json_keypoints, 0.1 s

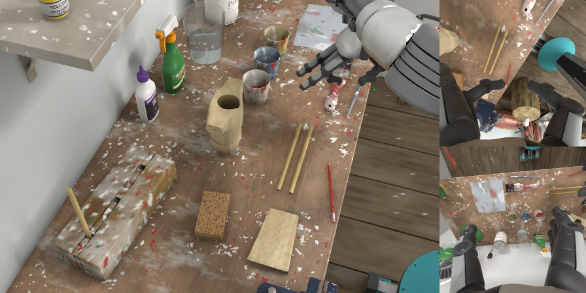R 593 -283 439, 0 0 -100, 0 100 0, 126, tips 0 -75 145, 23 74 147, 0 74 147, -23 74 147. L 531 2 215, 4 11 -99, -92 -38 -8, 35, tips 0 33 131, 23 -102 130, 0 -20 130, -23 -102 130. Camera 503 870 1009, 23 -59 -77, -94 -33 -2
{"right": {"points": [592.7, -282.9, 558.7, 592.7, -356.1, 438.8, 592.7, -210.0, 438.6], "thumb": [0.0, -75.3, 145.1], "index": [23.0, 73.7, 146.7], "middle": [0.0, 73.7, 146.7], "ring": [-23.0, 73.7, 146.7]}, "left": {"points": [526.6, -10.2, 334.4, 505.9, -8.1, 213.1, 556.8, 13.0, 217.3], "thumb": [0.0, 33.0, 131.0], "index": [23.0, -102.2, 129.6], "middle": [0.0, -20.1, 130.4], "ring": [-23.0, -102.2, 129.6]}}

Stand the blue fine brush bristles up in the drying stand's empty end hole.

{"right": {"points": [592.7, -282.6, 558.9, 592.7, -355.7, 438.9, 592.7, -209.6, 438.9], "index": [23.0, 73.6, 146.8], "middle": [0.0, 73.6, 146.8]}, "left": {"points": [522.9, -49.4, 301.3, 509.5, -45.5, 179.9, 553.6, -32.3, 184.3], "thumb": [0.0, 26.1, 128.7], "index": [23.0, -102.1, 130.0], "middle": [0.0, -17.5, 130.7], "ring": [-23.0, -102.1, 130.0]}}
